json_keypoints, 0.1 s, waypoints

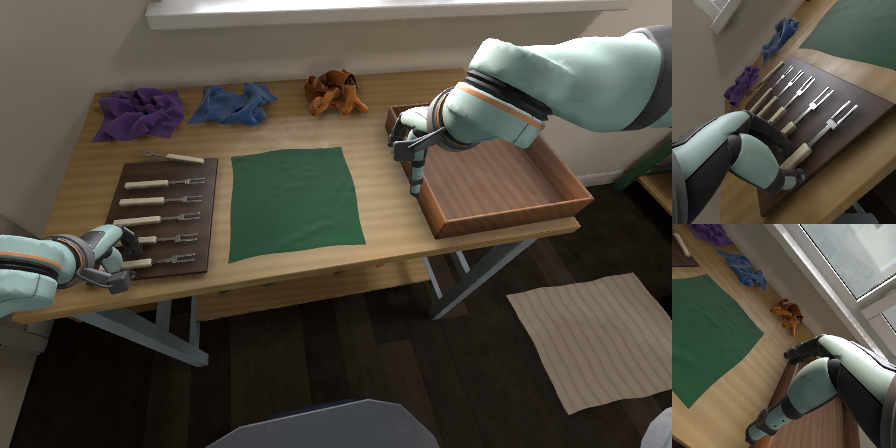R 488 -187 170, 0 0 -100, 100 0 0, 81, tips 13 -10 103, 18 89 104, 3 90 105. L 468 255 23, 0 0 -100, -100 0 0, 27, tips 13 -20 104, 18 -59 105, 4 -60 105. Base. Camera 201 -15 488, 52 -14 -84, -18 -98 5
{"right": {"points": [487.9, -186.7, 290.1, 437.3, -186.8, 170.2, 537.9, -186.8, 170.0], "thumb": [12.6, -10.3, 103.3], "index": [17.8, 89.0, 104.3], "middle": [3.4, 89.6, 105.3]}, "left": {"points": [468.3, 255.3, 143.4, 444.5, 255.2, 23.5, 491.7, 255.2, 23.4], "thumb": [13.0, -19.8, 104.3], "index": [17.8, -59.4, 105.5], "middle": [3.5, -59.8, 104.9]}, "base": [0.0, 0.0, 0.000]}

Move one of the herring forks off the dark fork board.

{"right": {"points": [487.3, -186.6, 290.0, 436.9, -186.6, 170.1, 537.5, -186.7, 170.0]}, "left": {"points": [468.0, 255.2, 139.6, 444.2, 255.1, 19.6, 491.6, 255.1, 19.5], "thumb": [13.1, -20.0, 103.9], "index": [17.7, -59.1, 105.3], "middle": [3.6, -60.0, 105.0]}, "base": [-0.7, -0.7, 0.000]}
